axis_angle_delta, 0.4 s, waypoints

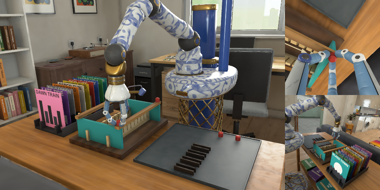R 625 -35 134, 1 0 -100, 100 1 1, 17, tips 0 -16 145, 14 7 145, -16 9 146. Base. Camera 1284 512 502, -79 -53 -30, -54 84 -4

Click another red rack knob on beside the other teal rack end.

position: -0.1 0.0 1.8; rotation: 0.21 -0.98 0.02 0.1; gripper: 2.4; thumb: 0.0 -0.4 0.0; index: 0.3 0.2 0.0; middle: -0.2 0.1 0.0
base: 0.0 0.0 0.0
